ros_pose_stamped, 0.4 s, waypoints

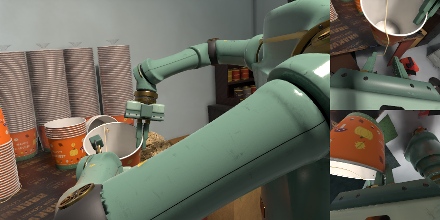R 464 -231 197, 10 32 -94, -91 -35 -21, 5. L 511 -103 134, 23 -83 -50, -97 -26 -1, 46. Camera 230 590 467, 18 -96 -20, -98 -18 -6
right_pose: {position: {x: 0.4642, y: -0.2311, z: 0.1969}, orientation: {x: -0.822, y: 0.545, z: 0.046, w: 0.161}}
right_gripper: {position: 0.0045}
left_pose: {position: {x: 0.5107, y: -0.1025, z: 0.1338}, orientation: {x: 0.685, y: -0.530, z: 0.399, w: 0.300}}
left_gripper: {position: 0.0459}

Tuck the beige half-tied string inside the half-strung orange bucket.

right_pose: {position: {x: 0.4642, y: -0.2312, z: 0.1970}, orientation: {x: -0.822, y: 0.545, z: 0.046, w: 0.162}}
right_gripper: {position: 0.0004}
left_pose: {position: {x: 0.5186, y: -0.1326, z: 0.1166}, orientation: {x: 0.686, y: -0.529, z: 0.400, w: 0.299}}
